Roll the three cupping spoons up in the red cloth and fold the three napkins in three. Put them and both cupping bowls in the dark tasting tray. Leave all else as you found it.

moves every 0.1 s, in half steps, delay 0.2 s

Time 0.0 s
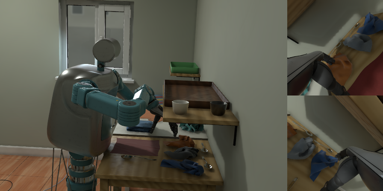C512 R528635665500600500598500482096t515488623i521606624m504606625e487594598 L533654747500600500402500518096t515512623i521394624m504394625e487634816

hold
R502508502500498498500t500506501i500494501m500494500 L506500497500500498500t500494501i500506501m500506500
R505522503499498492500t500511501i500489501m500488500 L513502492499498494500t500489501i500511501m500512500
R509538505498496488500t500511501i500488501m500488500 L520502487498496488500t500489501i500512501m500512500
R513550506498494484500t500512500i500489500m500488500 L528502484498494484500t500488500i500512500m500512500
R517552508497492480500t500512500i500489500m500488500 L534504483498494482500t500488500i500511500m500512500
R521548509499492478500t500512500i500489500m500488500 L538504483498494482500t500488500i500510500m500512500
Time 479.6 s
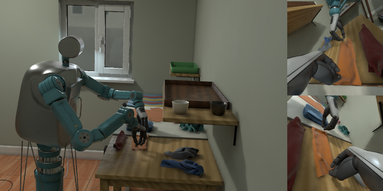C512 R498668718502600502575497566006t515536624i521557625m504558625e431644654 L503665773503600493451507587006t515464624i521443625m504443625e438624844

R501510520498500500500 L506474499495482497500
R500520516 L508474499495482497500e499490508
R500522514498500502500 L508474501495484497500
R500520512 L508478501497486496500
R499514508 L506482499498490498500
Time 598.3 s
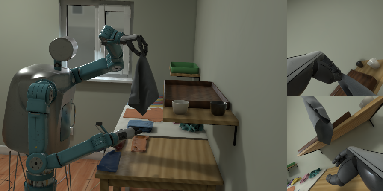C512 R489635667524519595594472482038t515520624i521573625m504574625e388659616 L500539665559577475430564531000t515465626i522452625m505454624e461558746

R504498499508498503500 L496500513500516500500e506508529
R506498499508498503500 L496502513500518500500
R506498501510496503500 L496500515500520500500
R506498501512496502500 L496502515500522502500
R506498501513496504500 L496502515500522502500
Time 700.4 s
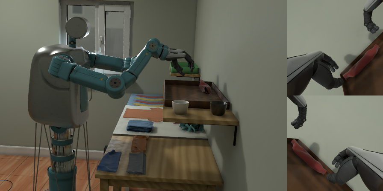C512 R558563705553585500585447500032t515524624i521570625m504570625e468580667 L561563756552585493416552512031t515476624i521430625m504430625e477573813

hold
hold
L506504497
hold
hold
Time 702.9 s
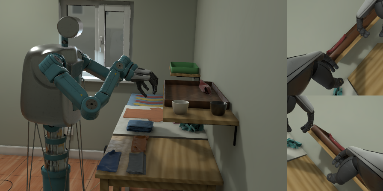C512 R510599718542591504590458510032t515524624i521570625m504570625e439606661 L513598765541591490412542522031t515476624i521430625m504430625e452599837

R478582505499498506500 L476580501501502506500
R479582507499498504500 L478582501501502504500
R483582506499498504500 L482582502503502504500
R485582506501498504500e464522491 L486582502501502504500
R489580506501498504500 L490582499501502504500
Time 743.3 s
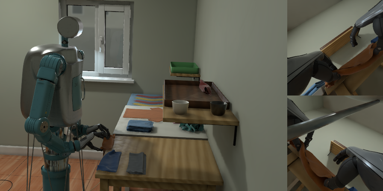C512 R448674729587541526539409511062t515508624i521585625m504585625e374631663 L450677763581553474450585516000t513461625i517448626m505449626e387630837

R500496500
hold
hold
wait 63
R504500499
R508500497
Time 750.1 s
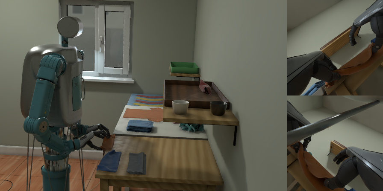C512 R448673729587542526540409511062t515508624i521585625m504585625e373630662 L450677763581553474450585516000t513461625i517448626m505449626e387630837

R509500495
R509500493
R507500491
R502498488
R500498486
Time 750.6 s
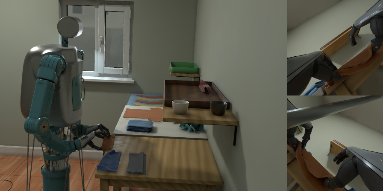C512 R450673728587542526540409511062t515508624i521585625m504585625e374630662 L450677763581553474450585516000t513461625i517448626m505449626e387630837

R500498484
R500498484e493496493
R498500486
R496498486
R496498486
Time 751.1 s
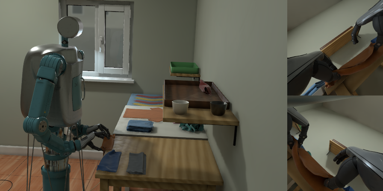C512 R450672724587542526540409511062t515508624i521585625m504585625e373629659 L450677763581553474450585516000t513461625i517448626m505449626e387630837

R496498488
R495498491
R495498493
R497498494
R499498496
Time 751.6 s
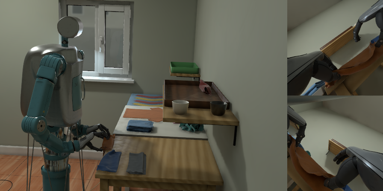C512 R449672721587542526540409511062t515508624i521585625m504585625e372628657 L450677763581553474450585516000t513461625i517448626m505449626e387630837

hold
hold
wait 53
R494502503500498498500t500496500i500504500m500504500
R488504504500496498500t500492500i500508500m500508500
R489506506500496498500
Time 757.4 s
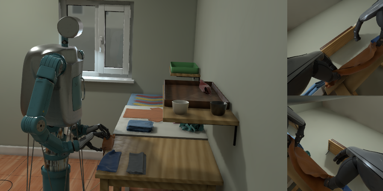C512 R448672720587542526540409511062t515508624i521585625m504585625e372628656 L450677763581553474450585516000t513461625i517448626m505449626e387630837

R493510505502496498500
R497516505501496496500m500502500
R498522502
R500526502502498498500
R502526502501498496500
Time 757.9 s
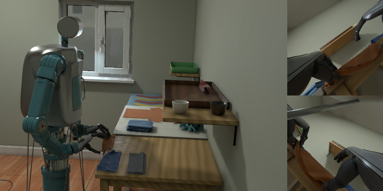C512 R446674722587539529537408512077t515500624i521593625m504593625e373628657 L450677763581553474450585516000t513461625i517448626m505449626e387630837

R505524503
R505522503502500498500
R511520505501502496500
R515518506
R521512505502502498500
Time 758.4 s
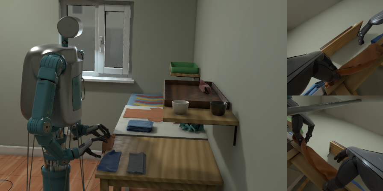C512 R447681722588536531534407511078t515500624i521593625m504593625e377631663 L450677763581553474450585516000t513461625i517448626m505449626e387630837

R522506501502504498500
R524502499
R526500498500504498500
R522500499500504498500
R518500500500504498500
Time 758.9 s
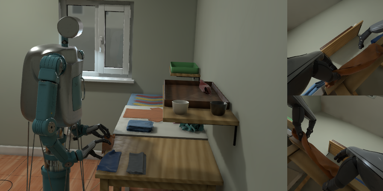C512 R453683723590533529532406510078t515500624i521593625m504593625e381633669 L450677763581553474450585516000t513461625i517448626m505449626e387630837

R512496498
R506490499
R502488500
R502488500
hold
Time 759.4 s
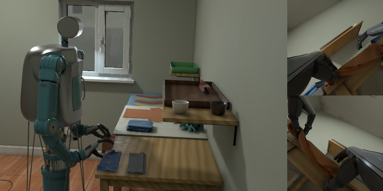C512 R456681723591532527531405509078t515500624i521593625m504593625e383634670 L450677763581553474450585516000t513461625i517448626m505449626e387630837

hold
hold
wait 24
R496498501
R490496501
R486496500500500502500
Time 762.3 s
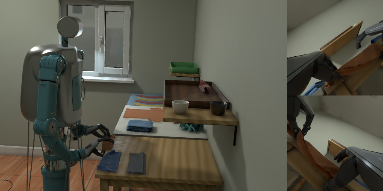C512 R456680723591532527531405509078t515500624i521593625m504593625e383633668 L450677763581553474450585516000t513461625i517448626m505449626e387630837

R486494500
R486492502500500502500
R486490502498500502500
R488488502499502504500
R488488502499502504500
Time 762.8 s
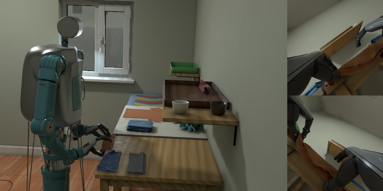C512 R453679723590534527532406509078t515500624i521593625m504593625e380633666 L450677763581553474450585516000t513461625i517448626m505449626e387630837

R490486501498502502500
R490486501499502504500
R492486501499502506500
R496484501499504506500e477492491
R498484500499504506500
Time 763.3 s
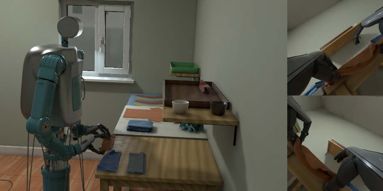C512 R450675723589538524536407510078t515500624i521593625m504593625e376631663 L450677763581553474450585516000t513461625i517448626m505449626e387630837

R498484500499504506500
R498488500499502506500
R498490502
hold
hold
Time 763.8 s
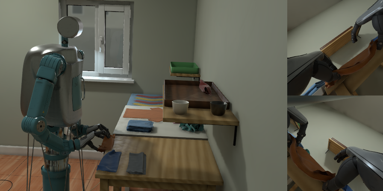C512 R450672723588543521542410510078t515500624i521593625m504593625e371629660 L450677763581553474450585516000t513461625i517448626m505449626e387630837

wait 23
R500502498500502502500t500504500i500495500m500496500
R500502498498502502500t500505500i500494500m500495500
R498502500t500505500i500494500m500495500
R498504500500500502500t500505500i500494500m500495500
R498504500500502502500t500505500i500494500m500495500
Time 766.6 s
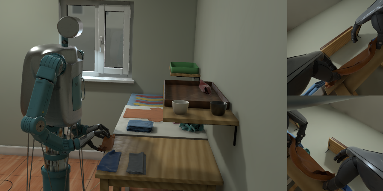C512 R449672723587544521543410510071t515503624i521589625m504590625e370629660 L450677763581553474450585516000t513461625i517448626m505449626e387630837

R498504500t500505500i500494500m500495500
R498504500498502502500t500505500i500495500m500495500
Rt500504500i500495500m500495500
R500502498500500502500t500504500i500495500m500495500
R500504498500500502500t500504500i500495500m500495500
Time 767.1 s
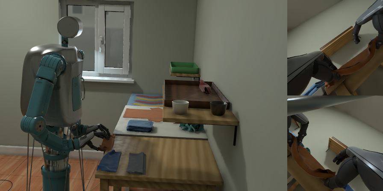C512 R449673723587545519544411510056t515510624i521580625m504583625e370629661 L450677763581553474450585516000t513461625i517448626m505449626e387630837

R498504500t500504500i500495500m500495500
R498504500500502502500t500504500i500495500m500495500
R498504500t500504500i500496500m500495500
R498504498498502502500t500504500i500496500m500495500
Rt500504500i500496500m500496500
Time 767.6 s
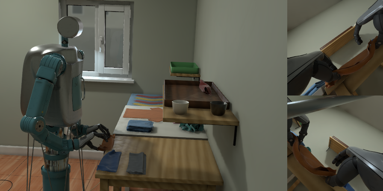C512 R448674723586547519546412510042t515516624i521572625m505575625e369629661 L450677763581553474450585516000t513461625i517448626m505449626e387630837

R498504498499500504500t500505500i500496500m500496500
R498504500t500505500i500496500m500496500
R498504500500502502500t500505500i500496500m500496500
Rt500505500i500495500m500496500
R498502500500502502500t500505500i500495500m499496500
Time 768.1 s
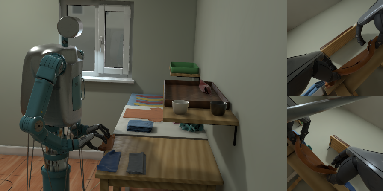C512 R448675723585549518548413510031t515522624i521567625m505568625e369629661 L450677763581553474450585516000t513461625i517448626m505449626e387630837

R498504498t500505500i500495500m499496500
R498504498500500502500t500505500i500495500m500495500
R500504500498500502500t500505500i500495500m500495500
R500504500t500505500i500495500m500495500
R498502500500502502500t500505500i500495500m500495500
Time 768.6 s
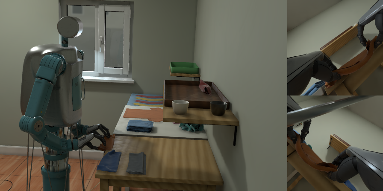C512 R447676723585550517549414509015t515530625i521559625m504561625e368629661 L450677763581553474450585516000t513461625i517448626m505449626e387630837

R498502498500502502500t500505500i500495500m500495500
R498504498t500505500i500494499m500495500
R498504500498500502500t500506500i500494499m500495500
Rt500507500m500494500
Rt500503499m500494499
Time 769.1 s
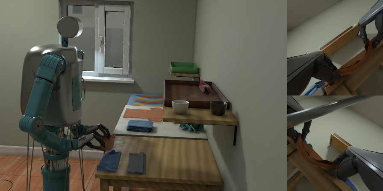C512 R447677722584552516551414509001t516536625i521552626m504554626e367629662 L450677763581553474450585516000t513461625i517448626m505449626e387630837

Rt500510497i499494498m500496498
Rt501519494i498489496m501494497
Rt502526491i497484494m501493496
Rt502527490i498484493
Rt502527490m501491495
hold
